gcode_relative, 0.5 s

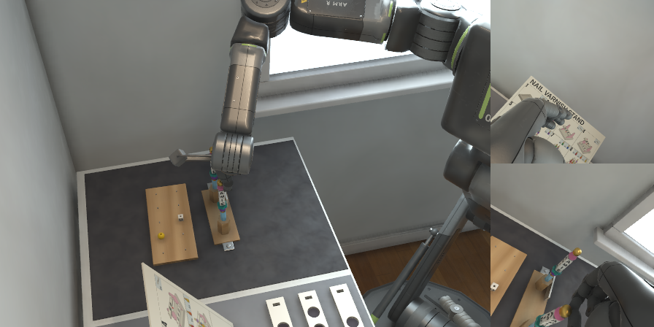R 379 -425 156, 0 0 -100, -66 -75 1, 0, tips 16 41 104, 19 50 107, 7 45 62, -11 43 56, -22 42 51. L 510 106 387, -5 -98 -18, -100 5 1, 96, tips 15 12 123, 21 -106 124, 4 -106 125, -13 -107 122, -28 -104 102. Base. Camera 944 234 1088, -48 -51 -71, -73 69 0

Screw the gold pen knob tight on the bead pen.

T1 G91 G1 X-0.7 Y1.0 Z-1.1 A0.1 B0.1 C-6.8 S0.3
T1 M100 (thumb) -0.2 1.4 0.0
T1 M100 (index) -0.1 -2.3 -0.8
T2 G91 G1 X0.1 Y-0.5 Z0.0
